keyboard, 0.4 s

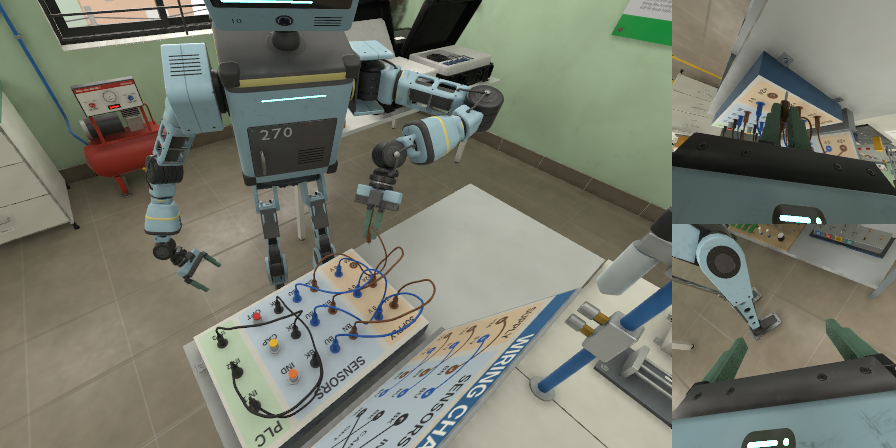R -478 1031 767, 68 73 -6, -14 5 -99, 110. L 106 571 573, -19 80 -57, 92 -6 -40, 12. Base. Camera 1512, 2 69 73, 100 -3 0

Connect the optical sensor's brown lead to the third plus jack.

L> a34 f11 s37 k5 q1 j5 x12
